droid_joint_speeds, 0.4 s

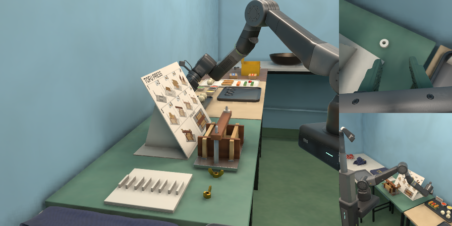R joints 66 69 58 -122 -58 -109, 525 -571 85, 71 15 -68, 16 -99 -4, 42. Torso joints 491. Base. Camera 826 928 438, -18 -95 -26, -98 19 -3

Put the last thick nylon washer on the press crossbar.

[-0.16, 0.30, -0.39, -0.02, -0.30, -0.22, 0.61, 0.000, 0.000, 0.000, 0.000]
